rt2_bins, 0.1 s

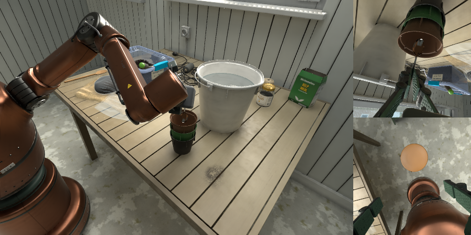R 509 48 386, 0 0 -100, 0 -100 0, 138. L 621 611 234, -40 70 -60, -87 -50 0, 6. Camera 995 171 602, -54 58 -61, 72 69 1

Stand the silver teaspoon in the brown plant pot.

0 128 128 128 128 128 128 0 128 128 120 128 128 128 255
